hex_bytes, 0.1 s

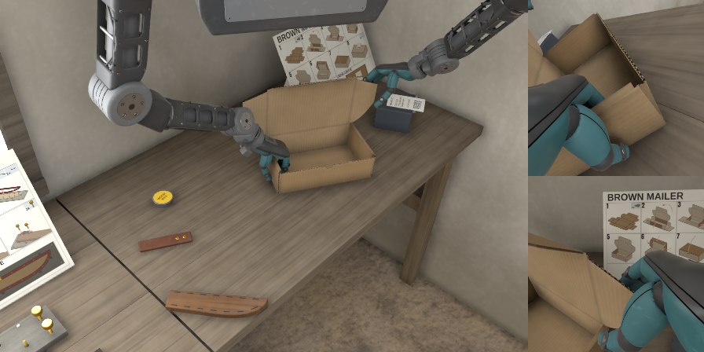R 313 792 1284, -50 82 -28, -55 -5 84, 43, tips 15 18 124, 21 76 125, 4 77 126, -12 77 121. L 41 950 1123, 0 100 1, -95 0 -30, 7, tips 15 -31 124, 21 -53 124, 5 -53 124, -13 -54 122. Base. Camera 966, 1 65 76, 100 -1 0

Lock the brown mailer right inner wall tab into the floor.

8008008008008008008CF8008008008008008008008008008008008008038047D9800800800C7E7FE8588007FF7968008007AA8007F677C7FB800800800
